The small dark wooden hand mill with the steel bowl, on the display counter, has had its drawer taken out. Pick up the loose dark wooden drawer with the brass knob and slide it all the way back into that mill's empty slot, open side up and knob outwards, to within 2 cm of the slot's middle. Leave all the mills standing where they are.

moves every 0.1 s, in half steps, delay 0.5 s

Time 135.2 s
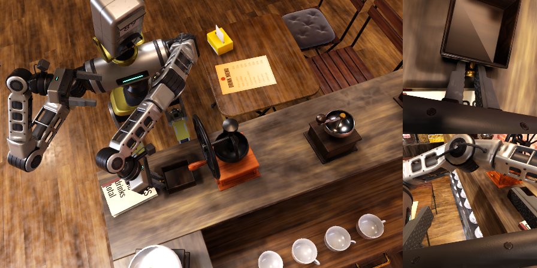C559 R402691409595531501509477403110e327736378 L444743352547588503529487405014e454697413

hold
hold
L500504524500504500500
L501508551500508500500
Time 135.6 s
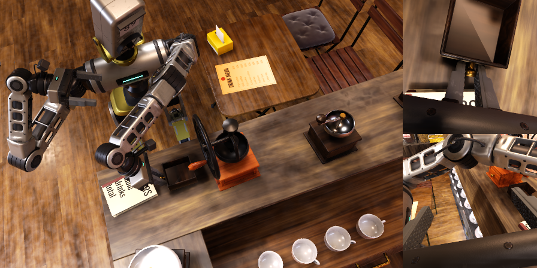C559 R402691409595531501509477403110e327736378 L445738353547588503529487405014e455694414

L504506575500512500500
L502508589502516501500
L504508599503518500500
L511506604503520500500
L523504605503524500500
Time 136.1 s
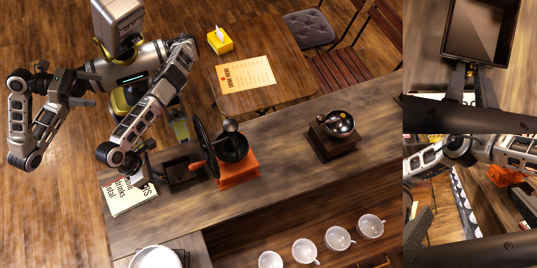C559 R402691409595530501509478403110e327736378 L445738355547588502528487405014e458692415

L537502601502526501500
L556500588502526501500
L571500577503526500500
L584498565501528498500e594500575
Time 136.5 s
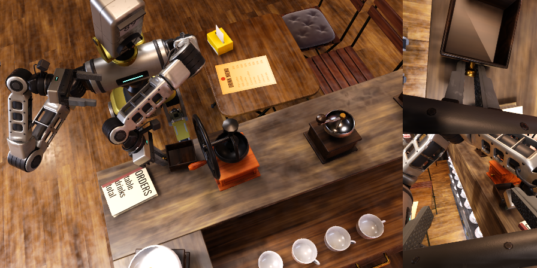C559 R402691409595530501509477403110e327736378 L446740373547588496517487402014e472680424

L592498553501528498500e597514584
L598498545501526498500e600532589
L601498539501526498500e599548593
L603496533501526498500e595562598
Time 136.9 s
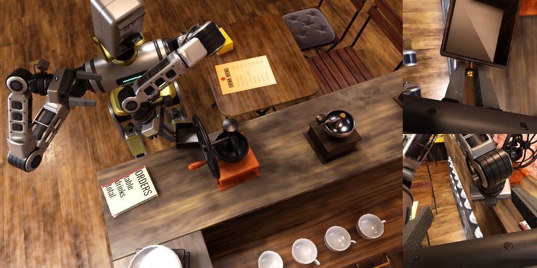C559 R402691409595530502509477403110e327736378 L453740394545588488499487401014e489673436

L603496531501528498500e586578603
L604496526501530498500e575594607
L605498525501530498500e560608605
L607498523501532498500e541614596
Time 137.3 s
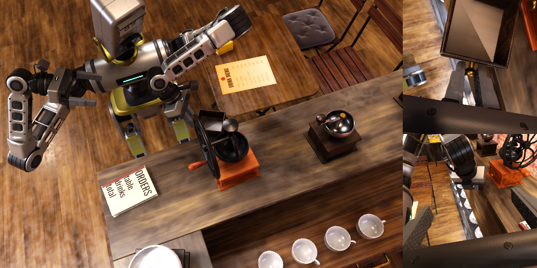C559 R402691409595530501509477403110e327736378 L472740406542588479479487403014e510676454

L606498520501532498500
L608498516501534498500
L608500516501534498500
L609500517500534497500
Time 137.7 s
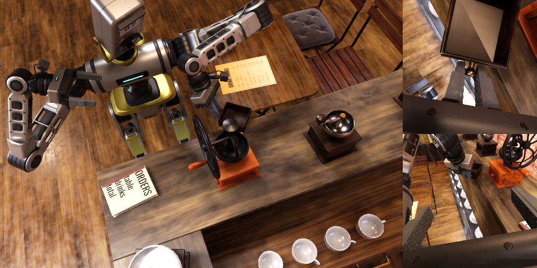C559 R402691409595530501509477403110e327736378 L494740413536588471459487410014e528693476

L610500516500534497500
L609502515501534498500
L607502513501532498500
L606502515500532500500
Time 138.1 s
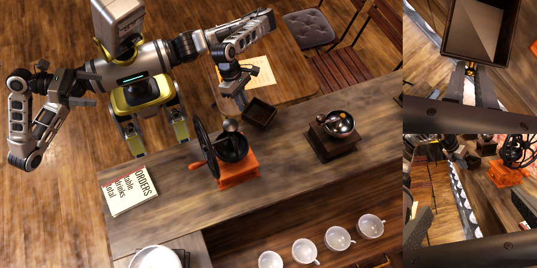C559 R402691409595530501509477403110e327736378 L516739418528589463438487423014e535717495

L602502514500532500500
L583500511500526497500
L562498508500520497500
L534498506
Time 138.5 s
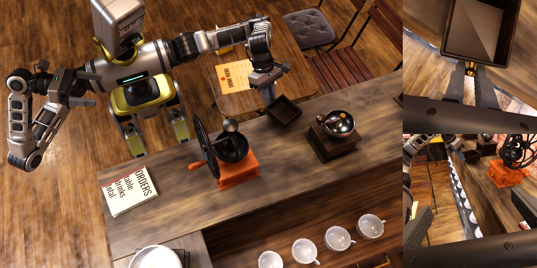C559 R402691409595531501509477403110e327736378 L538740421518589457420488441014e533731504

L514500502500504500500
L503500500
hold
hold
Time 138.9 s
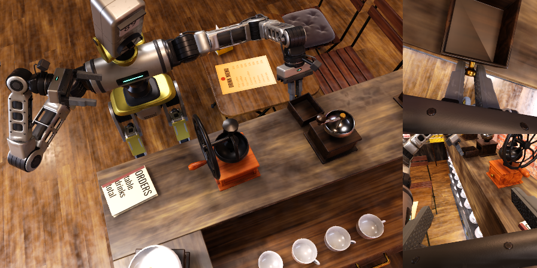C559 R403691409595531501509477403110e327736378 L559740424508589454409487460014e533732505

L502500491
L507498480497500500500
L509498474
L511500472
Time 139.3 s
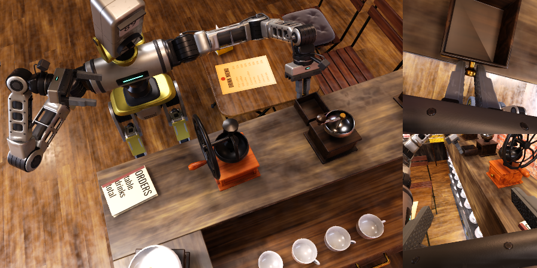C559 R402691409595531501509477403110e327736378 L563740425506589454407488465014e533731504

L510500469
L512500468
L514500462
L516498453
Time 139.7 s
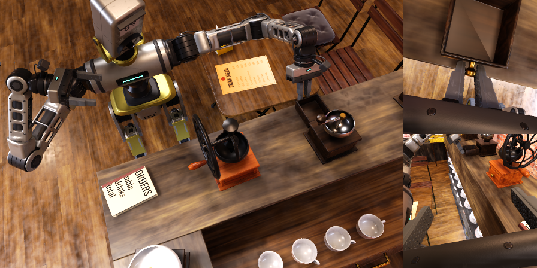C559 R402691409595531501509477403110e327736378 L564740422505588453407487465014e533730503

L519498448
L519500448e503454457
L518500452e500460460
L518496458
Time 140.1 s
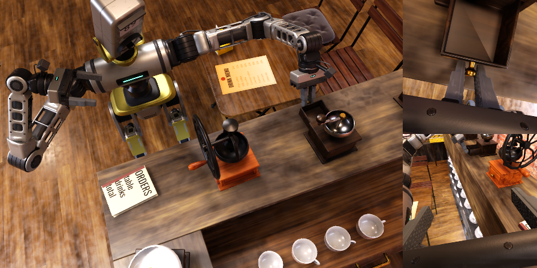C559 R402691409595531501509477403110e327736378 L567740416505588453407487465014e534725499

L514502465
L511502472
L506500484
hold
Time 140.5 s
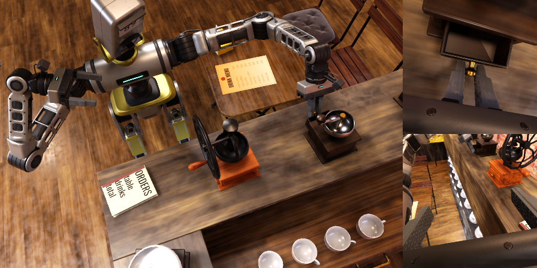C559 R402691409595531501509477403110e327736378 L571740405505588453407487465014e535717491

hold
L499500502500500500520
hold
hold
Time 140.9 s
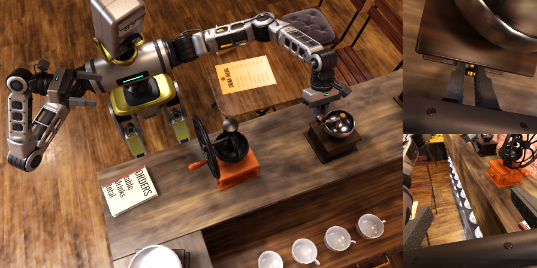C559 R402691409595531501509477403110e327736378 L573741398505588453407487465014e535712484

hold
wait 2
L500500500500500500508
L495492512
L491480526500500500516
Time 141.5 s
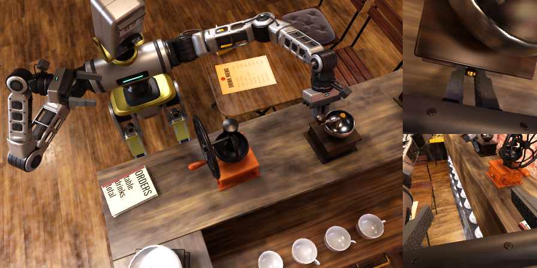C559 R402691409595531501509477403110e327736378 L573740397505588453407487465023e535711483

L485466545
L479456558500500500515
L476452561
L477454560502500501507
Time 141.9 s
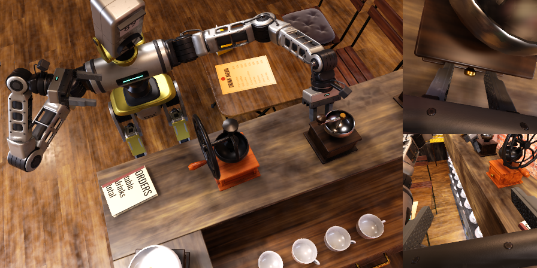C559 R402691409595531501509477403110e327736378 L573740397505588453407487465042e535711483

L482464548
L487474534
L493486518
L496494507
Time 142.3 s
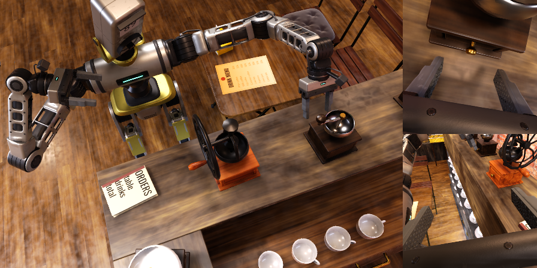C559 R402691409595531501509477403110e327736378 L570734406506588453407487465073e535714490

hold
L500502500
hold
hold
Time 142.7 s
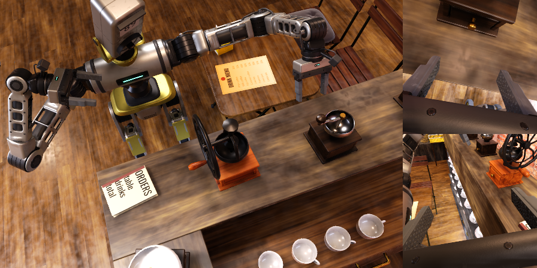C559 R402691409595531501509477403110e327736378 L566726416505588453407487465080e535717495

hold
hold
hold
hold
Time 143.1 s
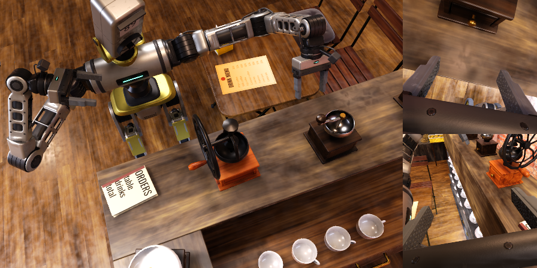C559 R402691409595531501509477403110e327736378 L566725417505588453407487465080e535718495

hold
hold
hold
hold
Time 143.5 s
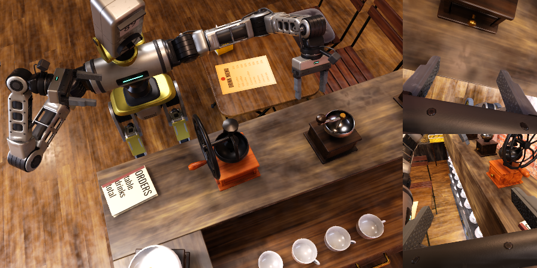C559 R402691409595531501509477403110e327736378 L566725417505588453407487465080e535718495

hold
hold
hold
hold
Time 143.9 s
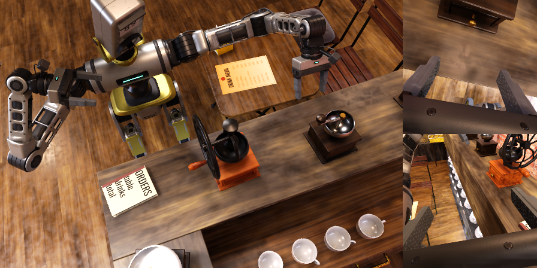C559 R402691409595531501509477403110e327736378 L566725417505588453407487465080e535718495

done
